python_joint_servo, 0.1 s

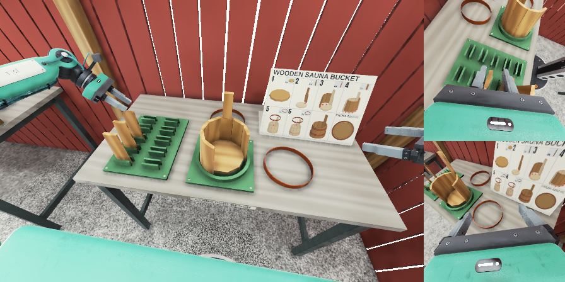R joints 122 101 -115 126 -74 43 -19, 495 -387 1065, 64 55 -54, 64 -77 -1, 110. L joints 104 70 -108 82 -41 74 -75, 607 419 1010, 8 -69 -72, -98 -17 6, 38. Torso joints 598. Base. Camera 130 12 1388, 66 10 -74, 15 -99 0
right.servo_j([2.137, 1.767, -2.010, 2.207, -1.290, 0.757, -0.334])
right.gripper.move(0.110)
left.servo_j([1.807, 1.215, -1.889, 1.436, -0.718, 1.289, -1.315])
left.gripper.move(0.038)
torso.move(0.598)
base.move(0.000, 0.000, 0.000)

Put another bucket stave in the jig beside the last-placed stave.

right.servo_j([2.137, 1.768, -2.010, 2.207, -1.290, 0.757, -0.335])
left.servo_j([1.754, 1.159, -1.869, 1.250, -0.689, 1.465, -1.521])
